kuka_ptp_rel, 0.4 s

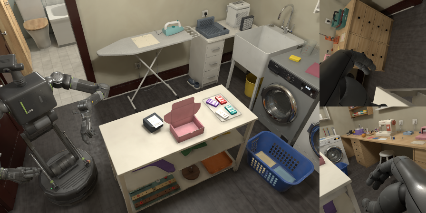R joints 20 38 6 106 88 -66 14, 481 -231 1031, 5 81 -58, 95 14 27, 24, tips 15 27 125, 24 66 125, 6 66 125, -10 40 66, -21 39 60. L joints 60 45 -52 116 58 -73 -9, 487 137 990, 33 17 -93, -46 89 0, 68, tips 15 -6 124, 24 -88 125, 6 -89 125, -10 -40 66, -21 -39 59. Torso joints 309. Base. Camera 1531 -278 2209, -51 52 -68, 73 68 -2

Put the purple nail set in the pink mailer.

R: PTP_REL {A1 0.05, A2 -0.02, A3 -0.02, A4 -0.13, A5 0.03, A6 -0.01, A7 -0.08}
L: PTP_REL {A1 0.03, A2 -0.08, A3 -0.03, A4 -0.10, A5 -0.02, A6 -0.01, A7 -0.03}
L: GRIP(68.0)
SET_base({forward 76.7, left -100.1, turn_left 11.41})
